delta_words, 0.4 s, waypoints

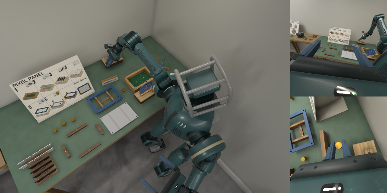R -203 1046 927, -52 80 -32, -52 0 85, 21. L 92 763 133, -76 7 64, 65 13 75, 110. Base. Camera 1157, 7 85 53, 100 -8 0

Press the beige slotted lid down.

R right 20 up 10 away 37 cw 26 close 20 L right 0 B500500500
